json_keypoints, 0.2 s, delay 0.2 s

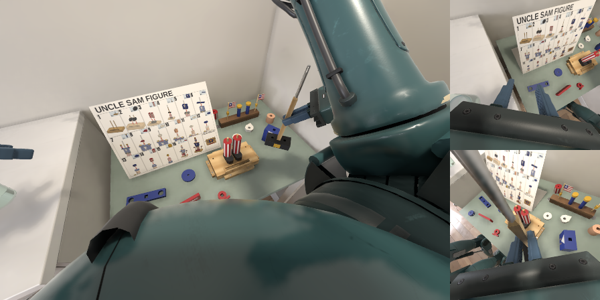R 318 -376 271, 53 48 -70, 67 -74 0, 11. L 466 253 333, 43 -37 -82, -65 -76 0, 45. Base. Head -29 52. Camera 96 -36 574, 54 -30 -78, -48 -88 0
{"right": {"points": [255.0, -433.9, 355.3, 307.7, -364.8, 271.1, 328.8, -388.1, 271.1]}, "left": {"points": [414.1, 297.0, 431.4, 445.1, 228.5, 332.5, 486.9, 277.7, 332.6]}, "base": [0.0, 0.0, 0.000], "head": [-0.500, 0.901]}

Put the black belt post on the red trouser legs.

{"right": {"points": [316.3, -415.7, 376.4, 343.9, -334.6, 291.8, 362.1, -343.0, 292.0]}, "left": {"points": [413.9, 297.2, 431.4, 445.0, 228.7, 332.5, 486.7, 277.9, 332.5]}, "base": [-0.1, -0.1, 0.000]}
